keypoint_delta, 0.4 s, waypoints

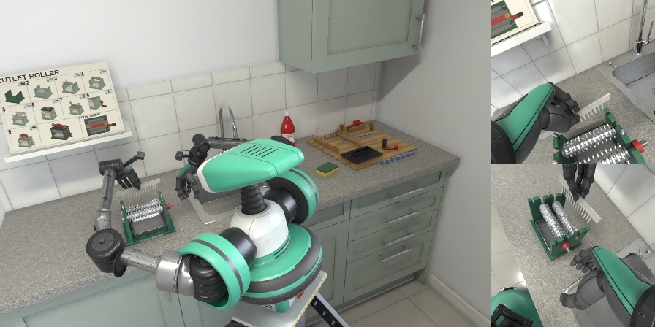R -272 756 1187, 12 93 -36, -81 30 50, 59, tips 15 9 124, 21 84 126, 4 84 125, -12 84 121, -27 86 109. L -475 715 1222, 23 94 24, 40 14 -91, 0, tips 15 -40 124, 22 -55 125, 4 -53 126, -12 -51 122, -27 -50 109. Base. Camera 1805, -3 47 88, 100 7 0

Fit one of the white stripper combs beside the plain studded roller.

R500500500504498497496501502t500500500i500500500m500500500r500500500l500500500 L497505504504500491508501492t498477490i498512495m500505497r501503499l499500501 B500500500
